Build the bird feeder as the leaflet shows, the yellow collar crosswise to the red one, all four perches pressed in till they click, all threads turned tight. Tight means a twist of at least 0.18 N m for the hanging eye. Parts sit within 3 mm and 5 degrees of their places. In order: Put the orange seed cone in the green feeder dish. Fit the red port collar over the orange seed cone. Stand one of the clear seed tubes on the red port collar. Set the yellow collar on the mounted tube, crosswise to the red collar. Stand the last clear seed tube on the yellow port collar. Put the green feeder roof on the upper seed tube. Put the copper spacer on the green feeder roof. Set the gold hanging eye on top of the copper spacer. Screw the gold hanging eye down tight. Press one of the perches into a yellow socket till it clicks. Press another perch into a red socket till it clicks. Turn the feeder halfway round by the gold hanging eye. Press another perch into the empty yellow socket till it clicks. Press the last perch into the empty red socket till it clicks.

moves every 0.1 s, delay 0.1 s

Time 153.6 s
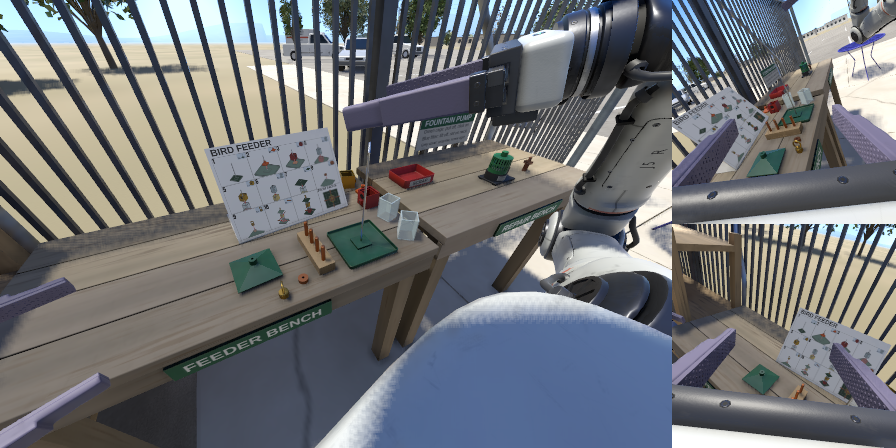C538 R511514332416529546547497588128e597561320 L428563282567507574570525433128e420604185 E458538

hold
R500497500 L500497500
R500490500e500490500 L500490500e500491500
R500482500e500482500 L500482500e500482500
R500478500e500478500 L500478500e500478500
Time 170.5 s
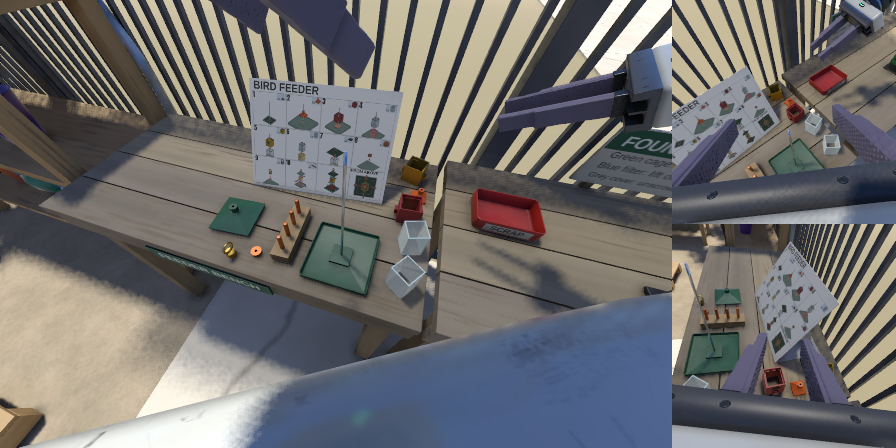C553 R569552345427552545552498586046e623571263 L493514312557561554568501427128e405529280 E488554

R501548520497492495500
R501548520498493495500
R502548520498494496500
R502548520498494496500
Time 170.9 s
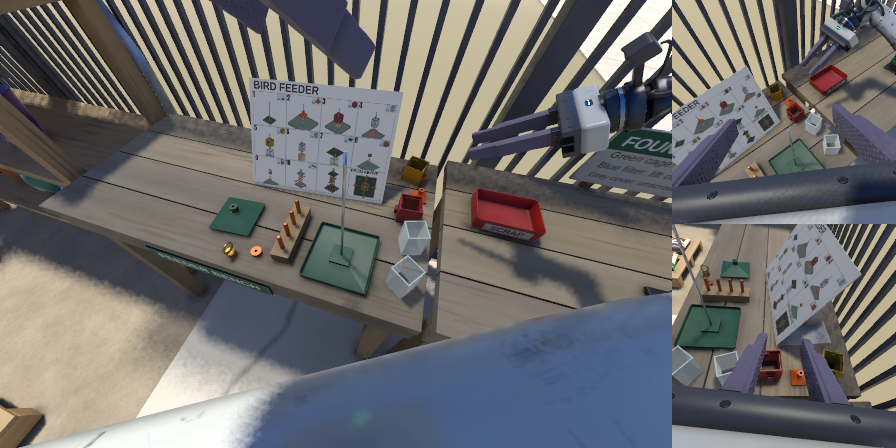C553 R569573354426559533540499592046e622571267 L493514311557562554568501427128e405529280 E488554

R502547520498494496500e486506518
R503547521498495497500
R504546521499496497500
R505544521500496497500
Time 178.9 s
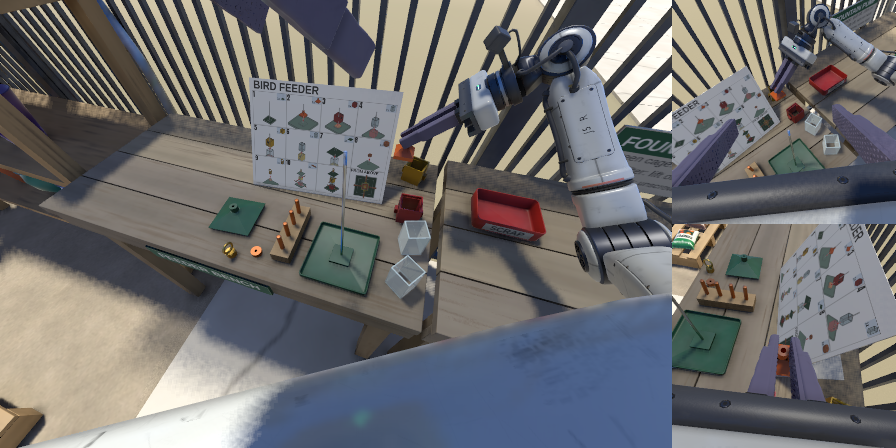C553 R537577366429568520526499597015e603570292 L493514311557562554568501427128e405529280 E488554

R483456479500500500500e493487513
R481458478
R478461475500500500500e498481512
R475466472e502480509
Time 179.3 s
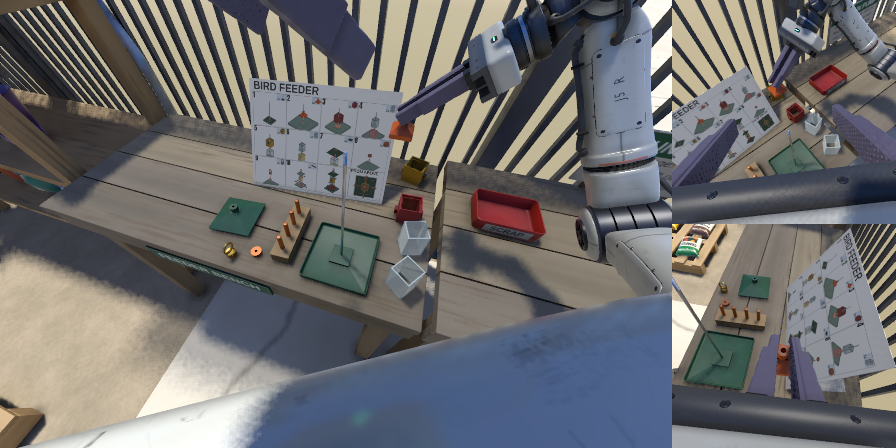C553 R528555356430568520527499596015e601564297 L493515311557562554568501427128e405529280 E488554

R473472469500501501500
R470479466
R468484464499500501500
R468487463
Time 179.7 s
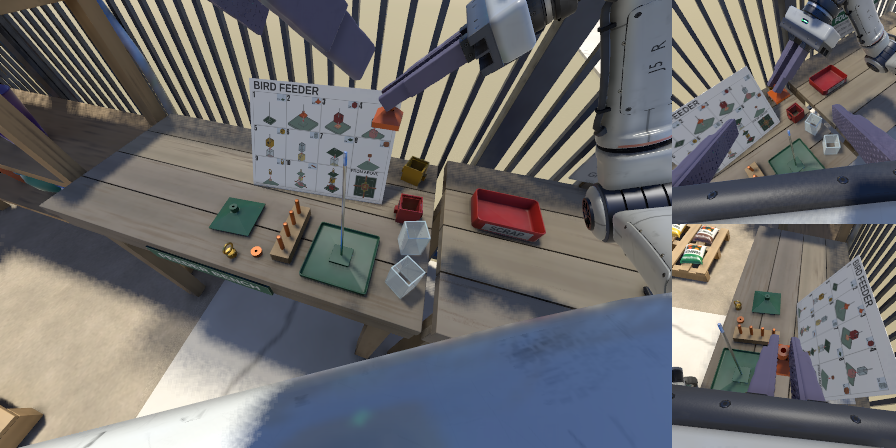C553 R517542342430568522528498596015e600557301 L493514311557562554568501427128e405529280 E488554

R470490464499499501500
R475494469500499502500
R481498476
R488502485
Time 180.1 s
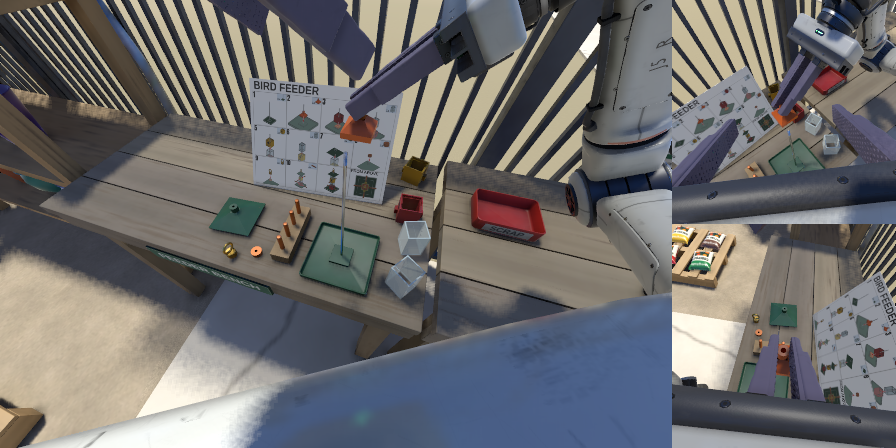C553 R505538328429568521528499596015e594555306 L493515312557562554568501427128e405529280 E488554

R492504491
R496506496
R499505499
R501503500
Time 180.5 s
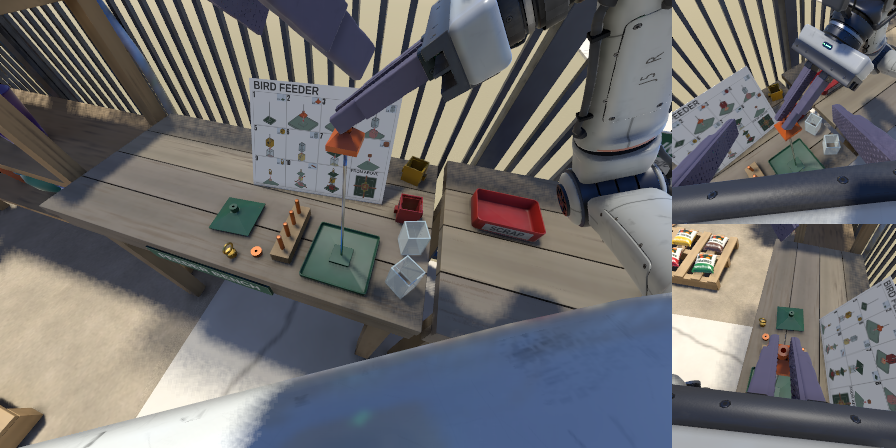C553 R500539322429567521528499596015e592556306 L493514311557562554568501427128e405529280 E488554

hold
hold
hold
R500501501
R500503501500501500500
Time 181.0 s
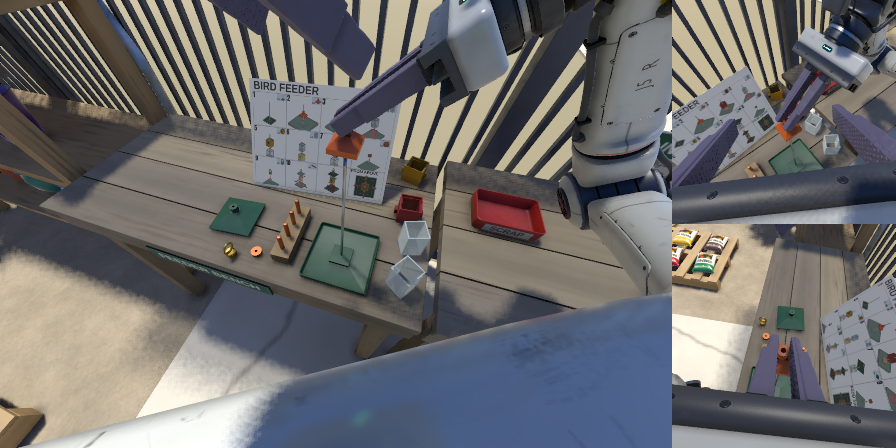C553 R500540322429567521528500596015e593556306 L493514311557562554568501427128e405529280 E488554

R500505500
R500505500
R500504500
R500504500
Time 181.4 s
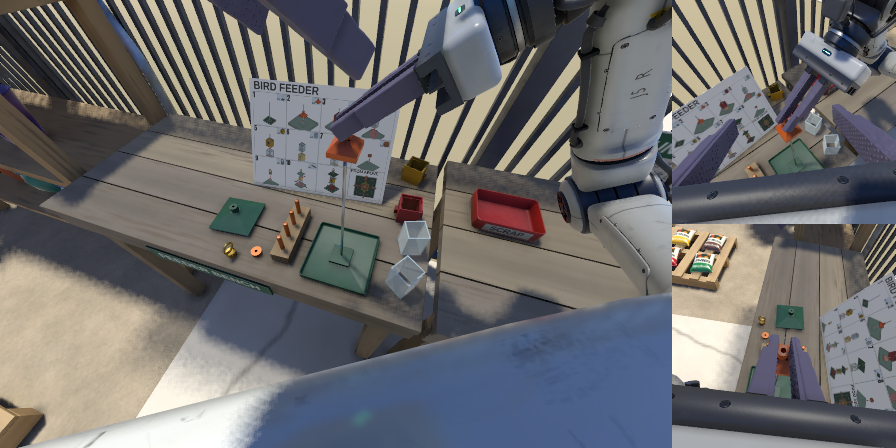C553 R500542322429567521528500596015e593557305 L493514311557562554568501427128e405529280 E488554

R500504500
R500504500
R500505500
R500505500e500507498
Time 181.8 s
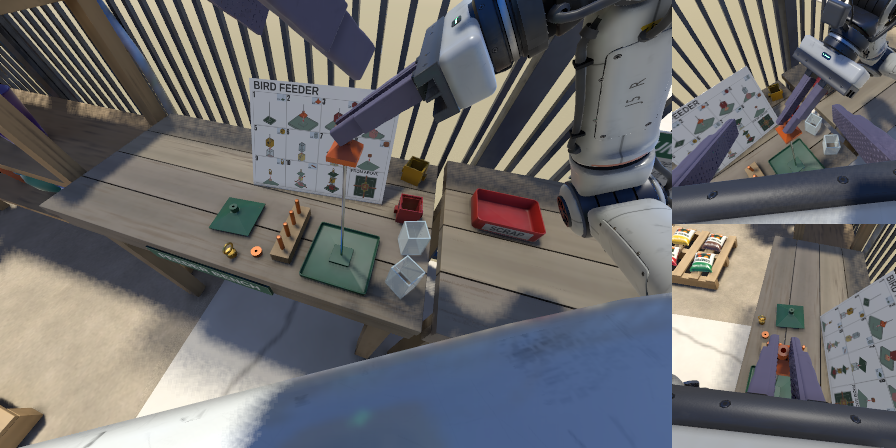C553 R500544322429567521528499596015e594559304 L493514311557562554568501427128e405529280 E488554

R500504500
hold
R500500500
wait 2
R500505500
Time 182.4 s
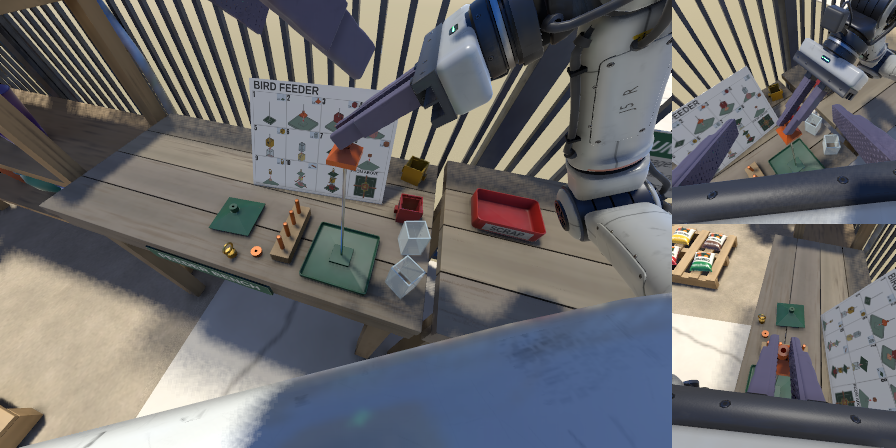C553 R500545322429567521528500596015e594560304 L493514311557562554568501427128e405529280 E488554

R500512500
R501522500
R501531500
R500541500
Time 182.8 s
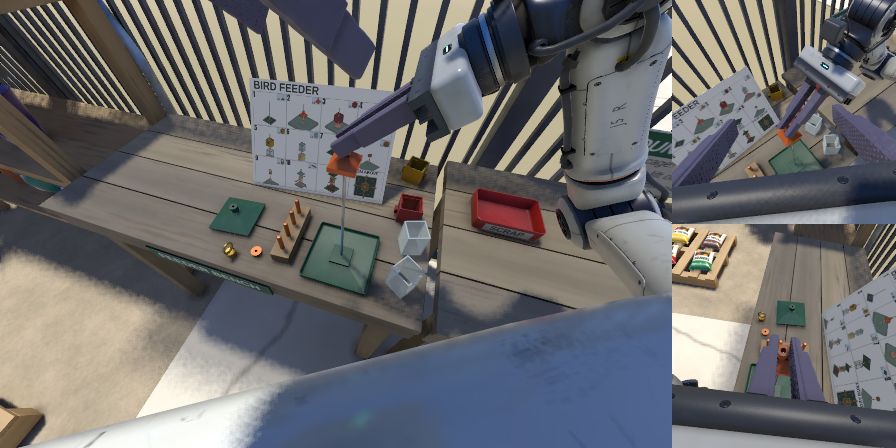C553 R501551322429567521528500596015e596564301 L493514311557561554568501427128e405529280 E488554

R500548500
R500552500
R500552500e511526467
R500552500
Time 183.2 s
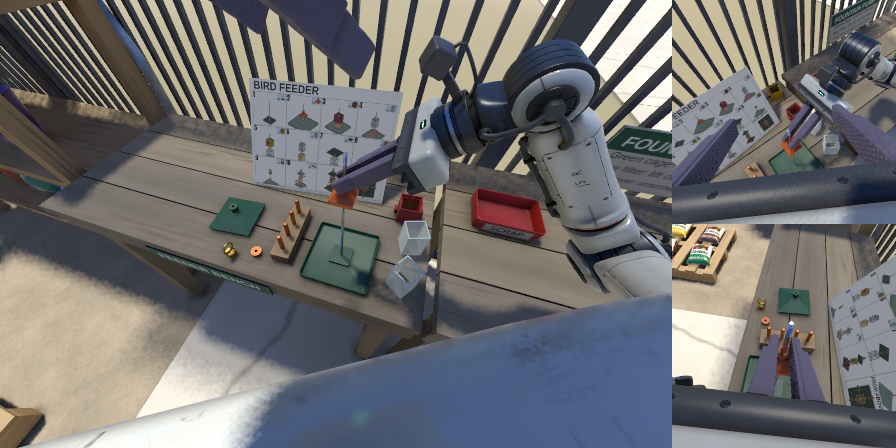C553 R500571322429567521528500596015e602575289 L493514311557562554568501427128e405529280 E488554

R500552500
R501552500
R501551500
R500550500
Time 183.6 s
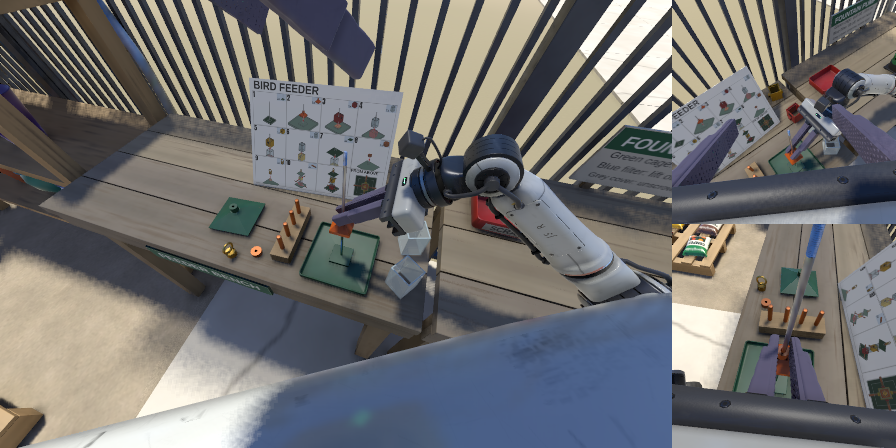C553 R500594322429567521528500596015e607583275 L493514311557562554568501427128e405529280 E488554

R500547500
R501540500
R500532500
R500522500
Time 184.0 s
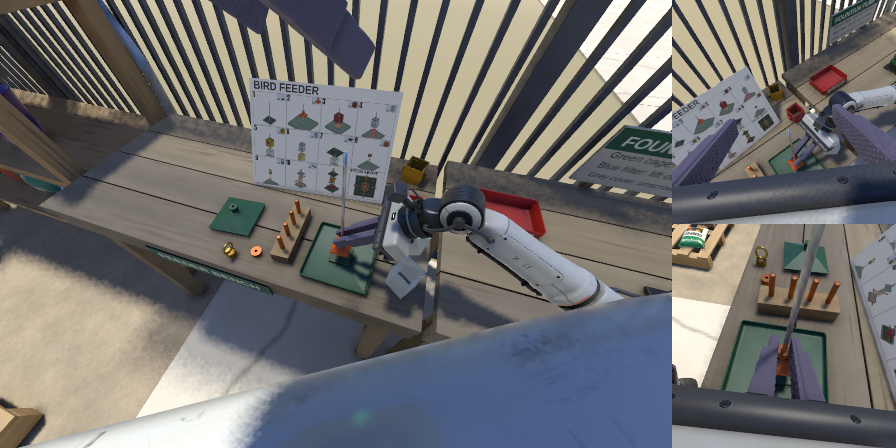C553 R501614322429567521528500596015e608587265 L493514311557562554568501427128e405529280 E488554

R500513499
R500507500
R500503500
R500501500
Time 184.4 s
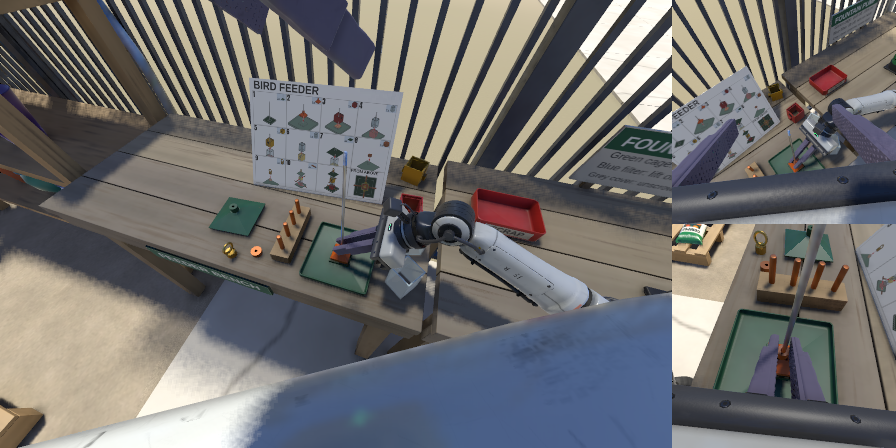C553 R500621322429567521528500596015e608589263 L493514311557562554568501427128e405529280 E488554

hold
hold
R500501500500500500531
hold
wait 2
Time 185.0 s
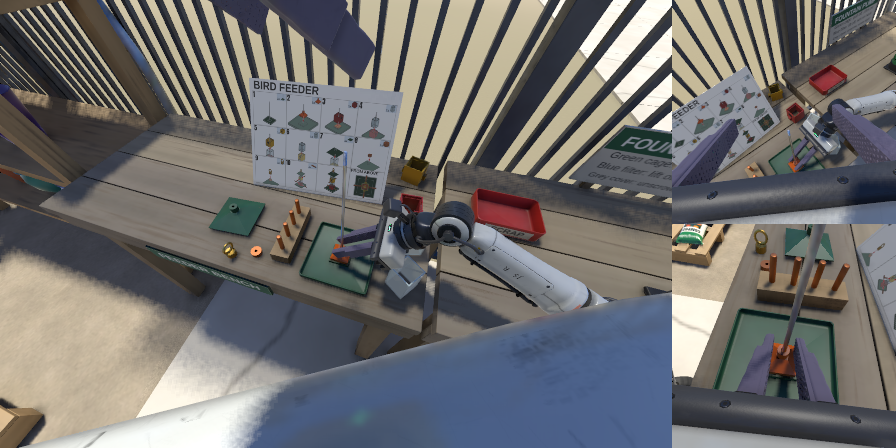C553 R500621322429567521528500596038e608589263 L493514311557562554568501427128e405529280 E488554

hold
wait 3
R503497499
R506494499
R511491498
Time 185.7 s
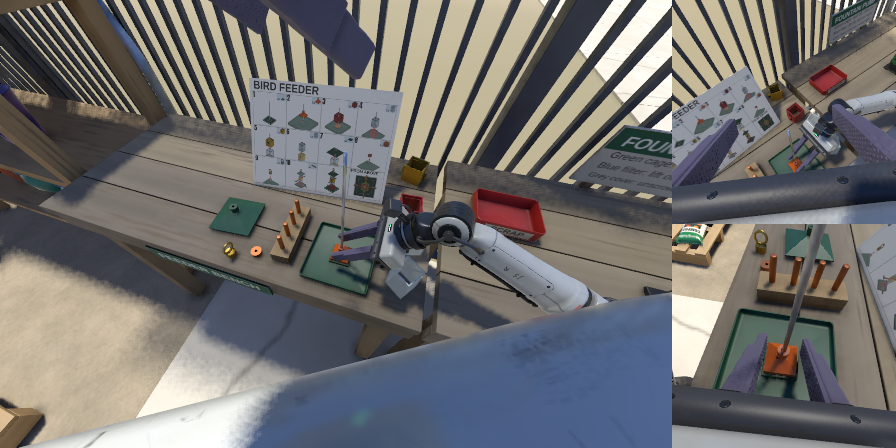C553 R501621322429567521528500596046e608588263 L493514311557562554568501427128e405529280 E488554

R515488498499500500540
R521484503500499499540
R526482509500498499540e517482502
R530483517500498499540e515481505
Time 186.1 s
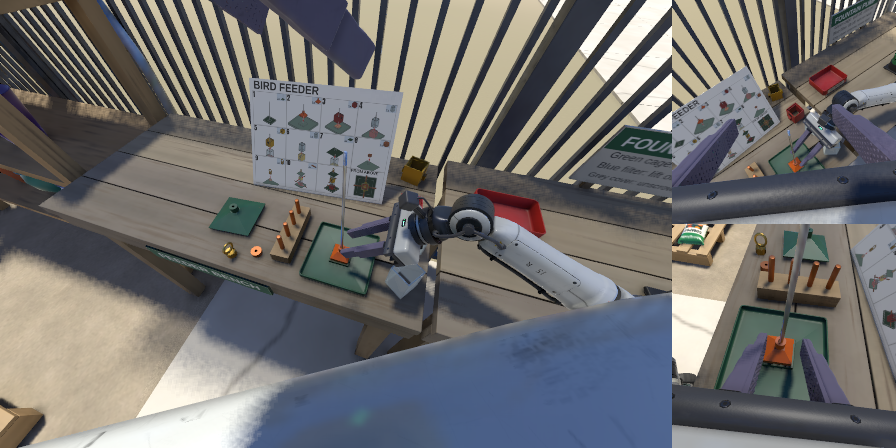C553 R506617322429567521528500596046e614583262 L493514311557561554568501427128e405529280 E488554

R532486525499498498525e512482508
R534487532499498498500e507484512
R535489535499498498500e503488514
R536492536499498499500
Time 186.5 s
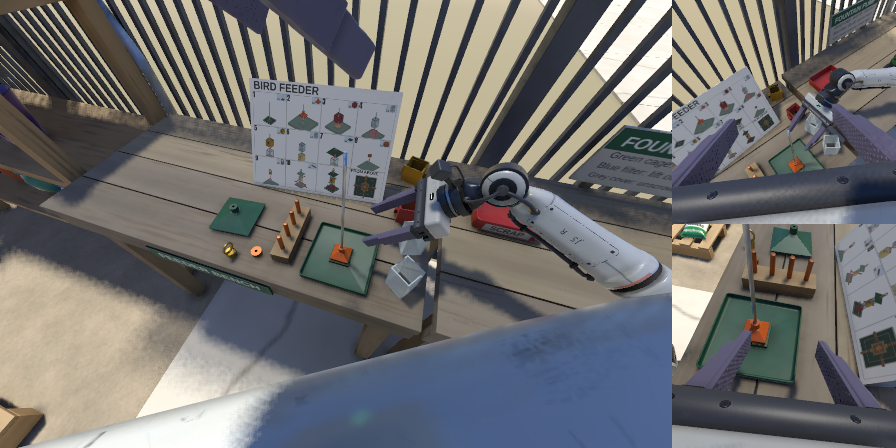C553 R519610331430569519525500597088e619576266 L493514311557561554568501427128e405529280 E488554

R537494535500498499500
R538499532500499500500
R538503528500500501500
R534506522501501502500
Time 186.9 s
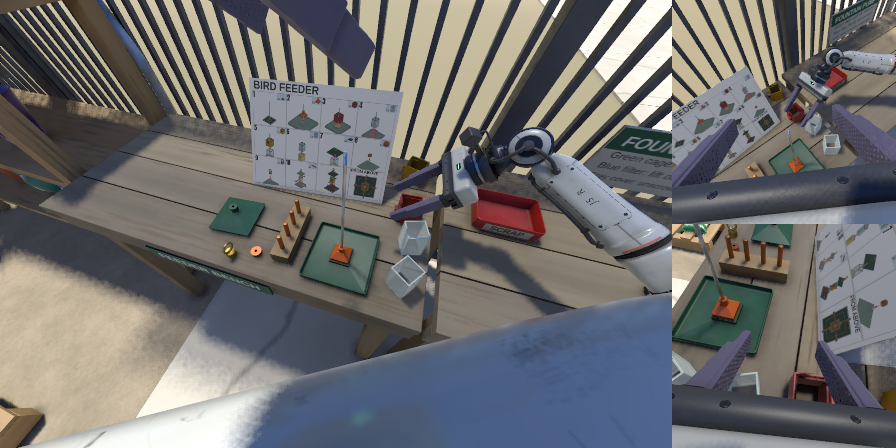C553 R537606348430570515522501598088e619572272 L493514311557561554568501427128e405529280 E488554

R528507516
R520507510501501501500
R512505507
R506503503501500500500
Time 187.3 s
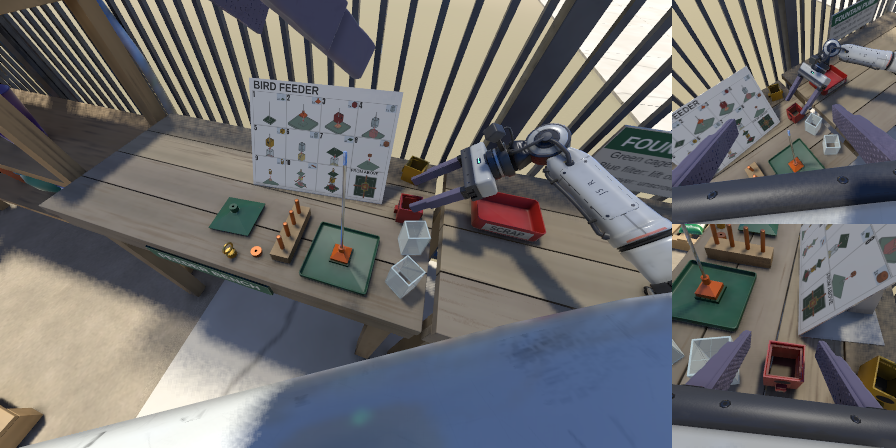C553 R550609355428567517523500597088e619571272 L493514311557561554568501427128e405529280 E488554

hold
hold
hold
R499504500
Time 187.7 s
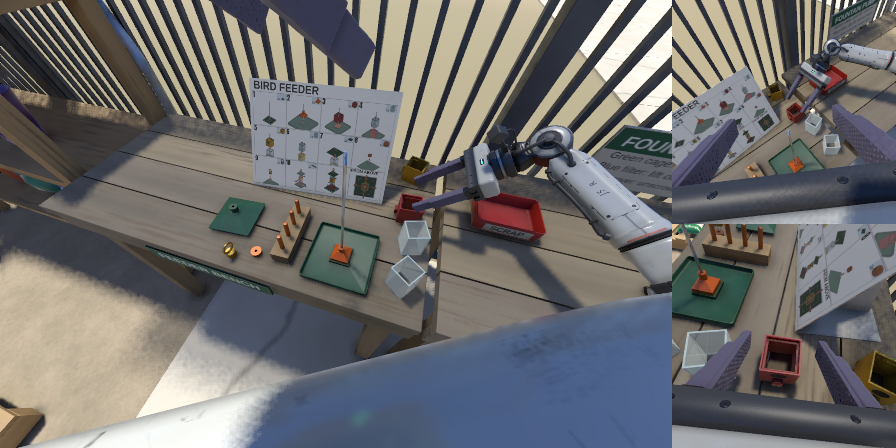C553 R551609356428567517523500597088e619571272 L493514311557562554568501427128e405529280 E488554

R498507500
R497511501
R496515501
R494519501
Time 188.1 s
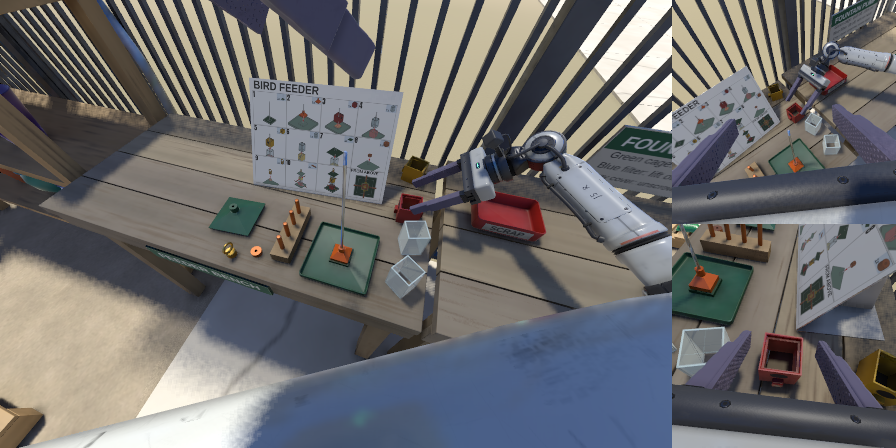C553 R550613357428567517523500597088e618573272 L493514311557562554568501427128e405529280 E488554

R494521501
R495519502
R496516501
R498511500
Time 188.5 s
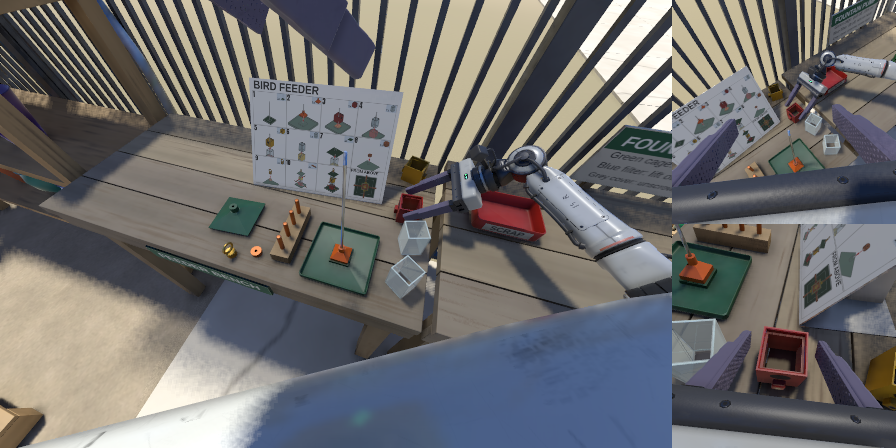C553 R548621357428567517523500597088e615576272 L493514311557562554568501427128e405529280 E488554

R499506500
R500503501
hold
R500500500
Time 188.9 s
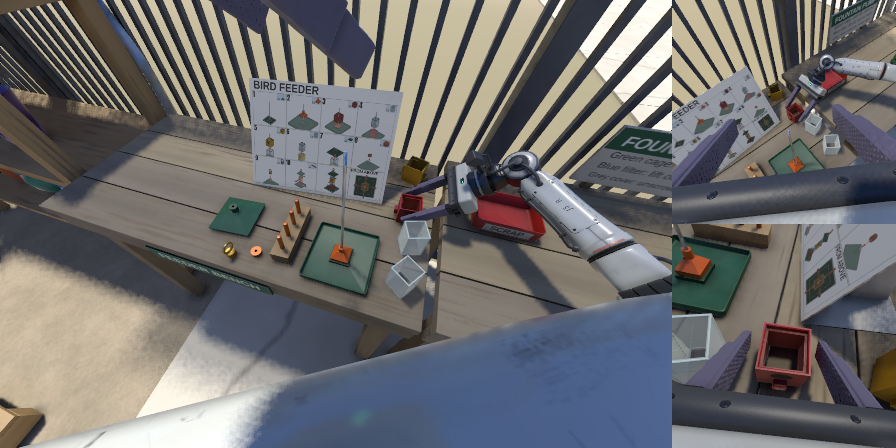C553 R547624357428567517523500597088e614577273 L493514311557562554568501427128e405529280 E488554

R500499500500500500460
R500500500500500500460
R500500500500500500460
R500500500500500500460
R500500500500500500460
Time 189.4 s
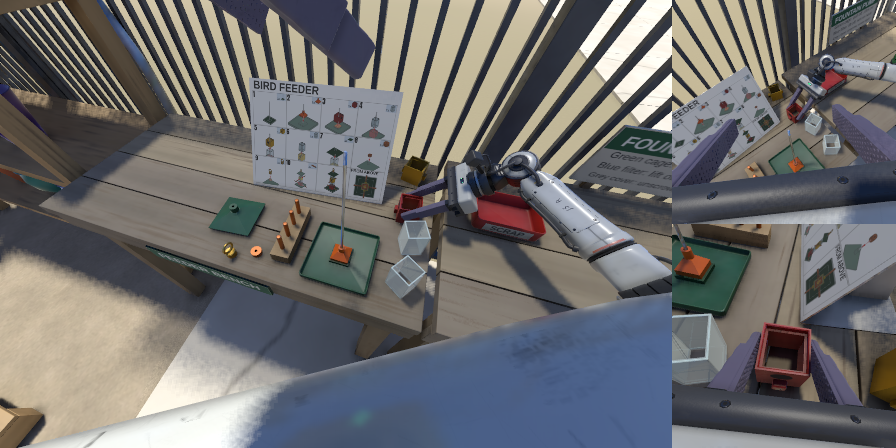C553 R547624357428567517523500597060e614577273 L493514311557562554568501427128e405529280 E488554

R500500500500500500490
R500500500500500500490
R500500500500500500490
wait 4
R500496500
R500491500
R499484500
R496476500
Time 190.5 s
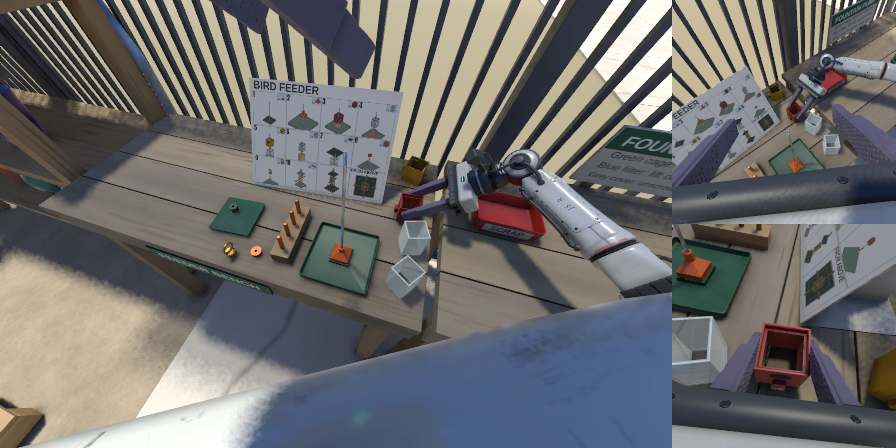C553 R547622357428567517523500597060e614577273 L493514311557562554568501427128e405529280 E488554

R492467499500501501500e503494502
R487459498500501502500
R483455496500500502500
R479452495501500502500
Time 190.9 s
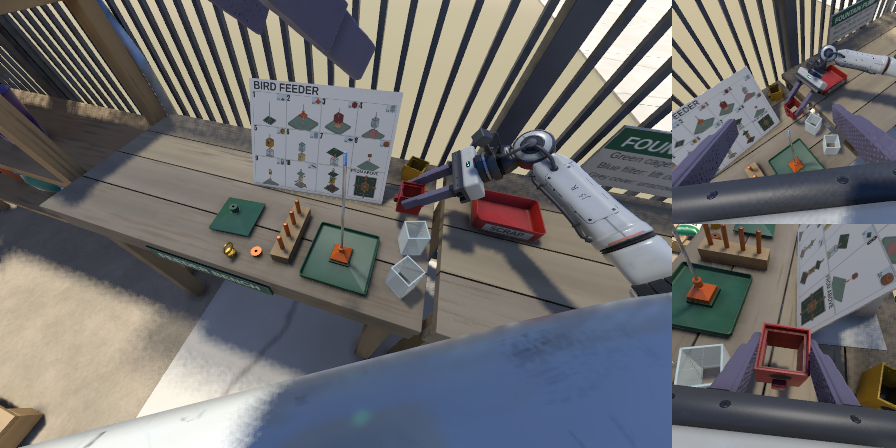C553 R545611357428567518524500597060e616574274 L493514311557562554568501427128e405529280 E488554

R477451494501500502500
R476451493501500502500
R476451492
R476451491
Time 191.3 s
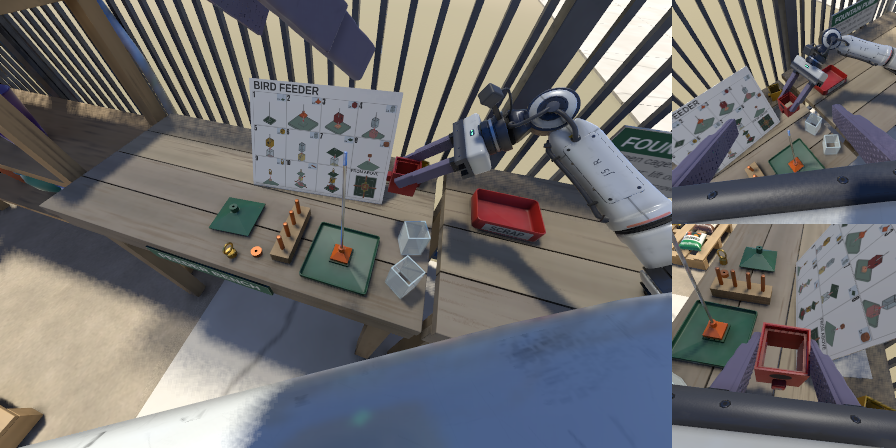C553 R536590354426565519524499597060e617569278 L493515311557562554568501427128e405529280 E488554

R476452489
R475452487
R475453485
R476455484e485487524
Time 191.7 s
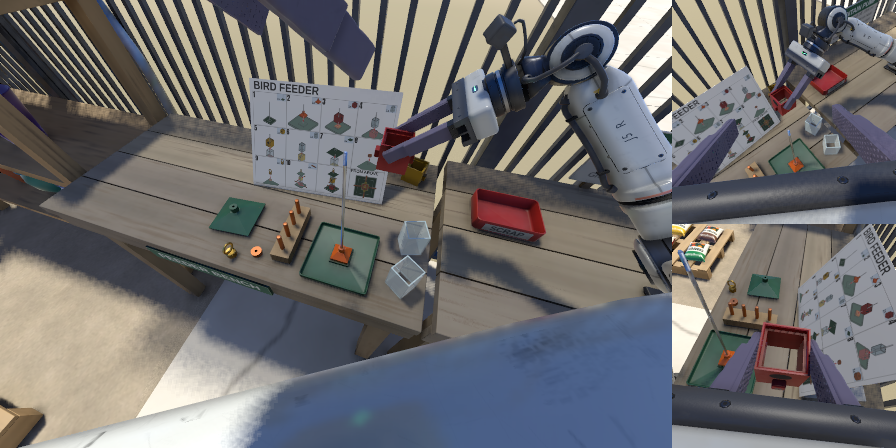C553 R524566349426564519524499597060e614563287 L493515312557562554568501427128e405529280 E488554

R475457481500500500500e483487524
R474459477500501499500e481482525
R473463473499502499500
R473468470499502499500
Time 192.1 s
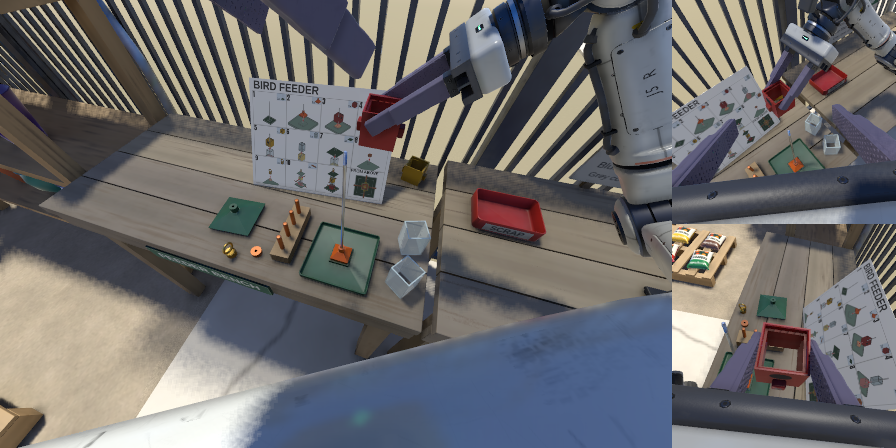C553 R513547340427565520525499597060e606556297 L493514311557562554568501427128e405529280 E488554

R475480470499501499500
R478493472499501500500
R484509477499502500500
R489523483
